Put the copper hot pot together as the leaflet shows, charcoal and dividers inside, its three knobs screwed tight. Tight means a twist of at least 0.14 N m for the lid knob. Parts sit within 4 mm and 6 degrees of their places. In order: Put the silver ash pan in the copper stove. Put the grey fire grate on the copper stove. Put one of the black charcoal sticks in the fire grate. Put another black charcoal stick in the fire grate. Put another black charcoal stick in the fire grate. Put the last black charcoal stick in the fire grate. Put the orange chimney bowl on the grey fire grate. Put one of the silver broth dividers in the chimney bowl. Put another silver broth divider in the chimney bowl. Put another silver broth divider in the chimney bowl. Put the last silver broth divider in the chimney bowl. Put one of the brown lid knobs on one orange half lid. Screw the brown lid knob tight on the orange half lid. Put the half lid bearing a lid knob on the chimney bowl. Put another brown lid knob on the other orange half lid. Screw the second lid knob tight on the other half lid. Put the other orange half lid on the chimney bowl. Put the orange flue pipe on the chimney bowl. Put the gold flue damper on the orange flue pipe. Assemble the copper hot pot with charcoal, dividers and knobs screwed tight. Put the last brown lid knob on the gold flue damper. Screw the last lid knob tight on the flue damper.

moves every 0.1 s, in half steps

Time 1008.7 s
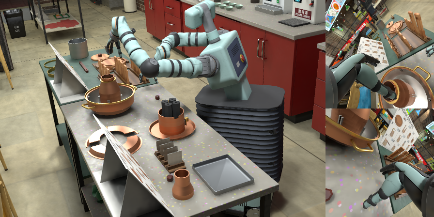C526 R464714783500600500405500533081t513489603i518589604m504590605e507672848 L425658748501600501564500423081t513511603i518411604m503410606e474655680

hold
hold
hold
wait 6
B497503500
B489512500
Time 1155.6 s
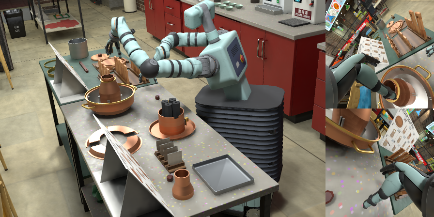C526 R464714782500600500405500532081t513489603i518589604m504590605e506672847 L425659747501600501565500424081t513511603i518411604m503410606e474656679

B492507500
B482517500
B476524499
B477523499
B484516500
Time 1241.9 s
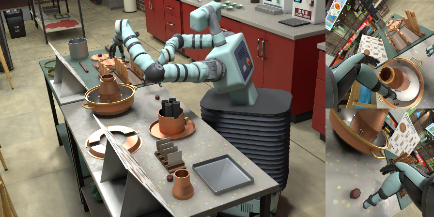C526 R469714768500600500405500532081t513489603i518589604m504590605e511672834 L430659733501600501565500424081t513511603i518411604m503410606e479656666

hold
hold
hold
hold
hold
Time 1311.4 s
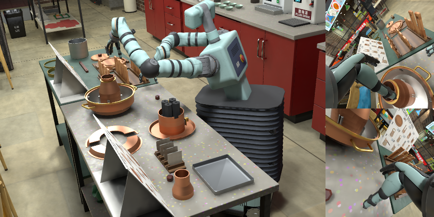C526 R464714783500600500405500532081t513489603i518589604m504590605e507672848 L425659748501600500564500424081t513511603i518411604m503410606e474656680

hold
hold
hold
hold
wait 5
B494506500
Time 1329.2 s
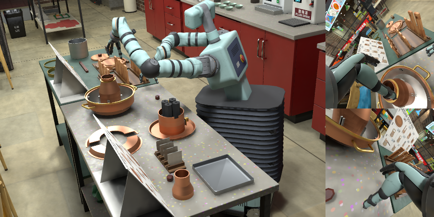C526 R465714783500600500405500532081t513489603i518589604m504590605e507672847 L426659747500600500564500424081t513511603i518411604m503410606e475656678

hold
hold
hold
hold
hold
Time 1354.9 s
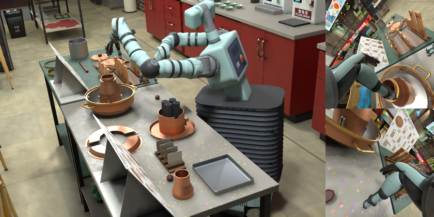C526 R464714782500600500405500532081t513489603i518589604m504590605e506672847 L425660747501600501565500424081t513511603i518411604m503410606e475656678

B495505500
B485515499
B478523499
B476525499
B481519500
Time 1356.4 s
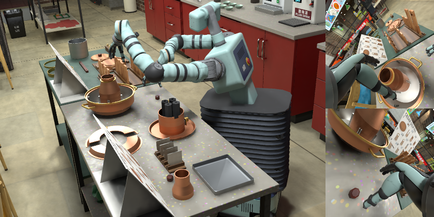C526 R469714769500600500405500532081t513489603i518589604m504590605e512672833 L430660733501600500565500424081t513511603i518411604m503410606e480656665

hold
hold
hold
B504496500
B512487500
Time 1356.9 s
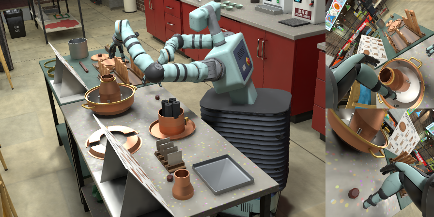C526 R469714769500600500405500532081t513489603i518589604m504590605e512672834 L430659734500600501565501424081t513511603i518411604m503410606e479656666

B521478500
B524474500
B520478500
B510489500
hold
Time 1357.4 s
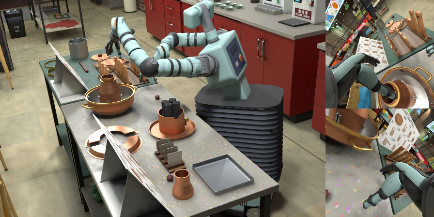C526 R464715784500600499405501532081t513489603i518589604m504590605e507672848 L425660750501600500565499424081t513511603i518411604m503410606e475656679

hold
hold
hold
hold
hold
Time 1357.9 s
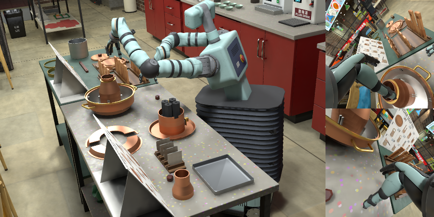C526 R464714783500600500405500532081t513489603i518589604m504590605e507672848 L425660748501600500565500424081t513511603i518411604m503410606e474656679

hold
hold
hold
hold
hold
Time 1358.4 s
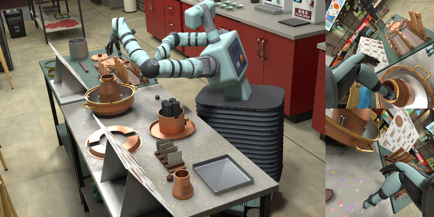C526 R464714783500600500405500532081t513489603i518589604m504590605e507672847 L425660747501600501565500424081t513511603i518411604m503410606e475656679

hold
hold
hold
hold
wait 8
B498502500
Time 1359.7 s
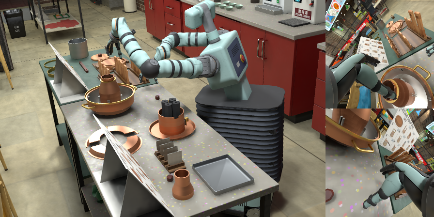C526 R464714783500600500405500532081t513489603i518589604m504590605e507672847 L425660747501600501565500424081t513511603i518411604m503410606e475656679

B491510499
B482520499
B476525499
B478524499
B486516499
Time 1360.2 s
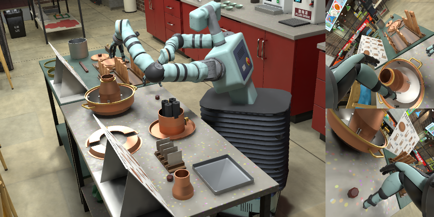C526 R470713769500600500405500532081t513489603i518589604m504590605e512672835 L431659734500600501564501423081t513511603i518411604m503410606e479656666

hold
hold
hold
hold
hold
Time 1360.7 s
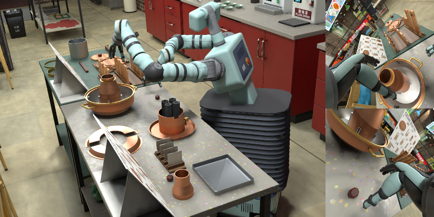C526 R470714769500600500405500533081t513489603i518589604m504590605e512672833 L430660734500600501564500423081t513511603i518411604m503410606e479656665

hold
hold
hold
hold
hold
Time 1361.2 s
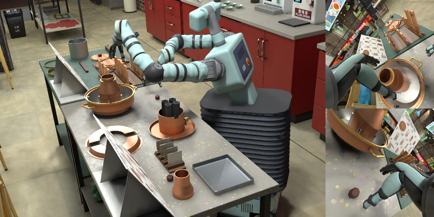C526 R470714769500600500405500533081t513489603i518589604m504590605e512672833 L430660734501600500564500423081t513511603i518411604m503410606e479656665

hold
hold
B501499500
B507493501
B517483502
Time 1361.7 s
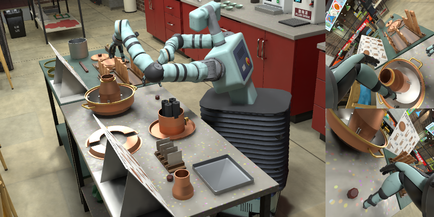C526 R469714770500600501405500532081t513489603i518589604m504590605e512672835 L430659735500600501564501423081t513511603i518411604m503410606e479656667

B524476502
B525475502
B519481502
B509491501
hold
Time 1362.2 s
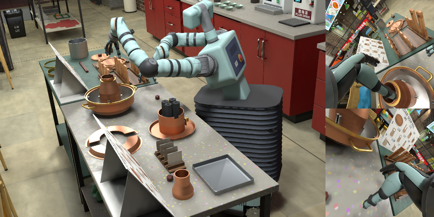C526 R463714784500600499405500532081t513489603i518589604m504590605e505672848 L424660749501600500565500424081t513511603i518411604m503410606e474656679

hold
hold
hold
hold
hold
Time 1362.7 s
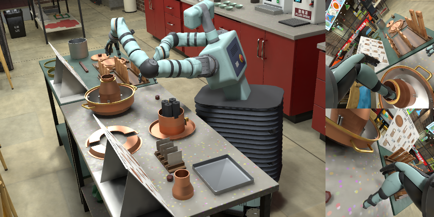C526 R463714783500600500405500532081t513489603i518589604m504590605e506672848 L424660748501600500565500424081t513511603i518411604m503410606e474656679

hold
hold
hold
hold
hold
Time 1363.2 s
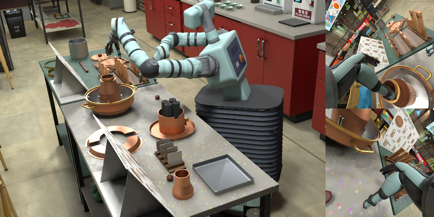C526 R463714783500600500405500532081t513489603i518589604m504590605e505672848 L424660747501600500565500424081t513511603i518411604m503410606e474656679

hold
hold
hold
hold
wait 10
B498502500
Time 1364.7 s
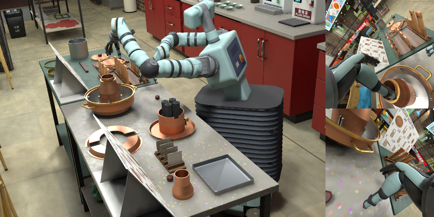C526 R463714783500600500405500532081t513489603i518589604m504590605e506672848 L424660747501600501565500424081t513511603i518411604m503410606e474656679

B490509499
B480518498
B474524498
B476523499
B485514499
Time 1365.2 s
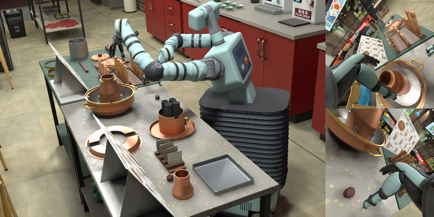C526 R469714772500600500405500532081t513489603i518589604m504590605e512672835 L430659737500600501564500424081t513511603i518411604m503410606e480656667

hold
hold
hold
hold
hold
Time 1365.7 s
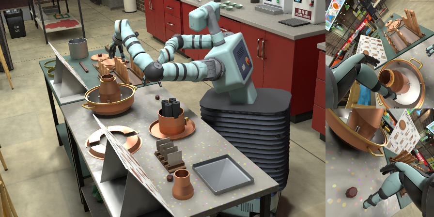C526 R470714770500600500405500533081t513489603i518589604m504590605e512672834 L430660735501600500564500423081t513511603i518411604m503410606e480656666

hold
hold
hold
hold
hold
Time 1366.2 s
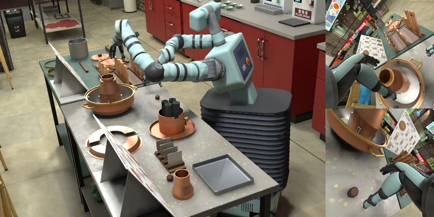C526 R470714770500600500405500532081t513489603i518589604m504590605e512672834 L430660735501600500564500423081t513511603i518411604m503410606e480656666

hold
hold
hold
B504496500
B514486500
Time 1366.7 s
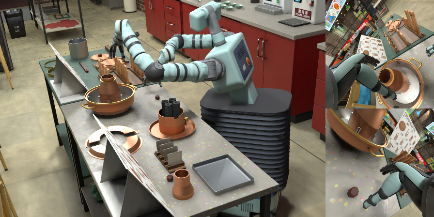C526 R470714770500600500405500532081t513489603i518589604m504590605e512672835 L431660735500600501564500423081t513511603i518411604m503410606e479656667

B522478500
B524476499
B520480499
R506494494
hold
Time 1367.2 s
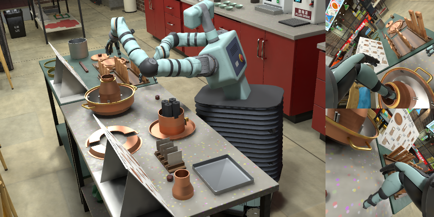C526 R463715786501600499405501533081t513489603i518589604m504590605e507672848 L424660751501600500564499423081t513511603i518411604m503410606e474656680

hold
hold
hold
hold
hold
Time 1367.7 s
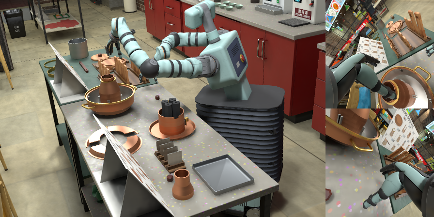C526 R464714784500600500405500533081t513489603i518589604m504590605e507672848 L425660749501600500564500423081t513511603i518411604m503410606e474656680

hold
hold
hold
hold
hold
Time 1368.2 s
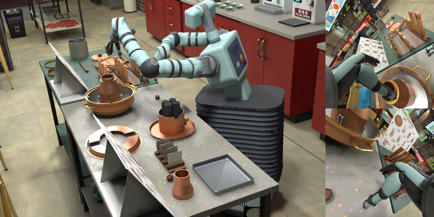C526 R464714783500600500405500533081t513489603i518589604m504590605e507672848 L425660748501600501564500423081t513511603i518411604m503410606e474656680

hold
hold
hold
hold
hold
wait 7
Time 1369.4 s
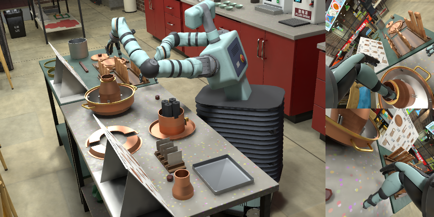C526 R464714783500600500405500533081t513489603i518589604m504590605e507672848 L425660748501600501564500423081t513511603i518411604m503410606e474656680

B499501500
B493508500
B483518500
B477525500
B478524500
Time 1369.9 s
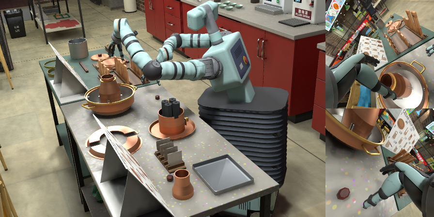C526 R468714775500600500405500533081t513489603i518589604m504590605e510672839 L428660740500600500564500423081t513511603i518411604m503410606e478656671

B486515500
hold
hold
hold
hold
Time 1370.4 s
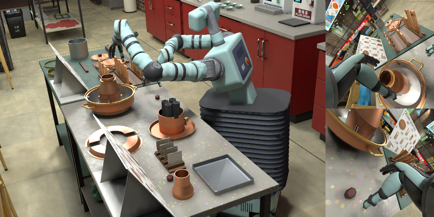C526 R469715771500600499406501533081t513489603i518589604m504590605e512673835 L429660736501600500564499423081t513511603i518411604m503410606e479656667

hold
hold
hold
hold
hold
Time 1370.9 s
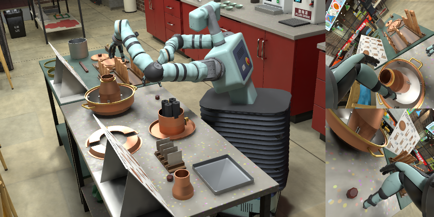C526 R469714770500600500405500533081t513489603i518589604m504590605e512672835 L430660735501600500564500423081t513511603i518411604m503410606e479656666

hold
hold
hold
hold
B505495500
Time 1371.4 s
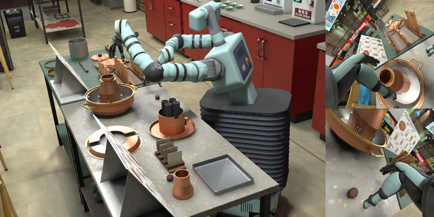C526 R469714770500600500405500533081t513489603i518589604m504590605e512672834 L430660735501600501564500423081t513511603i518411604m503410606e479656666

B515485501
B522476502
B523475501
B518482501
hold
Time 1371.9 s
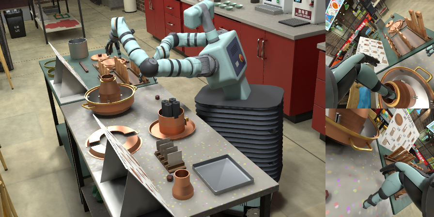C526 R463715785500600499405501532081t513489603i518589604m504590605e506672848 L424660750501600500565499424081t513511603i518411604m503410606e474656679

hold
hold
hold
hold
hold
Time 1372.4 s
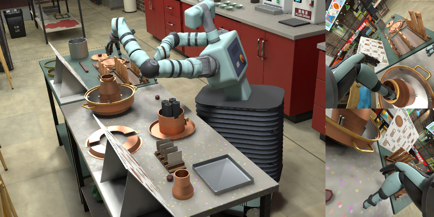C526 R464714783500600500405500532081t513489603i518589604m504590605e506672848 L425660748501600500565500424081t513511603i518411604m503410606e474656679

hold
hold
hold
hold
hold
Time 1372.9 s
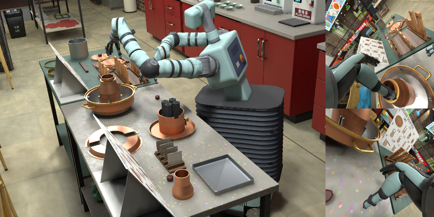C526 R464714783500600500405500532081t513489603i518589604m504590605e506672848 L425660747501600501565500424081t513511603i518411604m503410606e474656679

hold
hold
hold
hold
hold
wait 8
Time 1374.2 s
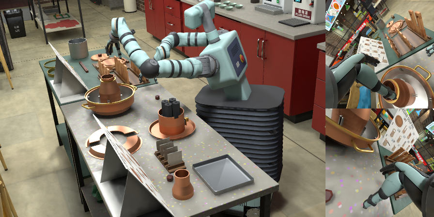C526 R464714783500600500405500532081t513489603i518589604m504590605e506672848 L425660747501600501565500424081t513511603i518411604m503410606e474656679

B496504500
B487512500
B479521500
B476524500
B479520500
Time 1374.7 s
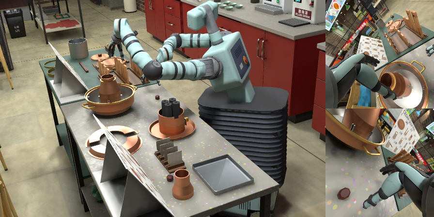C526 R469714772500600500405500532081t513489603i518589604m504590605e511672837 L430659737500600501565500424081t513511603i518411604m503410606e479656669

B489511500
hold
hold
hold
hold
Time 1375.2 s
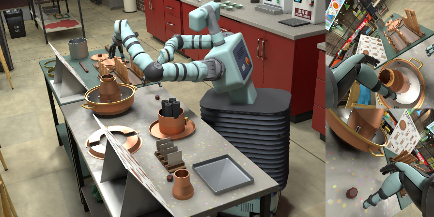C526 R469715770500600499405501532081t513489603i518589604m504590605e512673834 L430660735501600500564499424081t513511603i518411604m503410606e480656666

hold
hold
hold
hold
hold
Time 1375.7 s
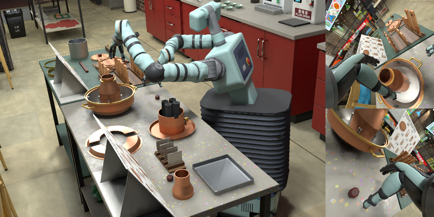C526 R470714769500600500405500532081t513489603i518589604m504590605e512672834 L430660734501600500565500424081t513511603i518411604m503410606e480656665

hold
hold
hold
hold
B504496500
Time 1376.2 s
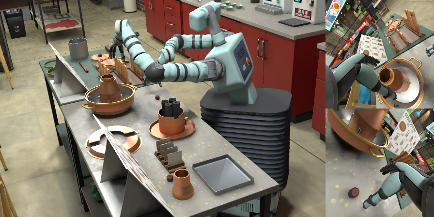C526 R470714769500600500405500532081t513489603i518589604m504590605e512672834 L431660734501600501565500424081t513511603i518411604m503410606e480656665

B512487500
B521478500
B524475500
B520479500
B510489500
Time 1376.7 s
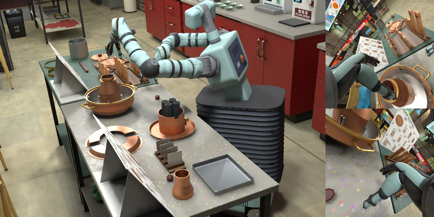C526 R464715784501600499405501532081t513489603i518589604m504590605e507673847 L425660749501600500564499424081t513511603i518411604m503410606e475656679

hold
hold
hold
hold
hold
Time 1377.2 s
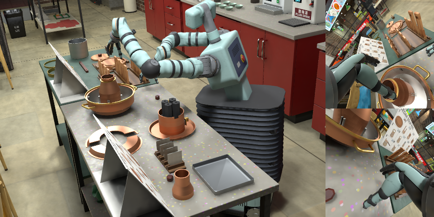C526 R464714783500600500405500532081t513489603i518589604m504590605e507672848 L425660747501600501565500424081t513511603i518411604m503410606e475656679

hold
hold
hold
hold
hold
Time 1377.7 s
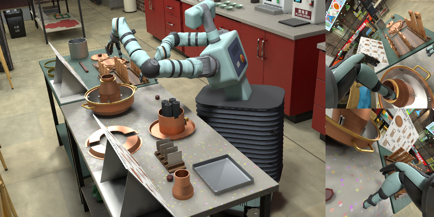C526 R464714783500600500405500532081t513489603i518589604m504590605e507672848 L425660747500600501565500424081t513511603i518411604m503410606e475656679

hold
hold
hold
hold
hold
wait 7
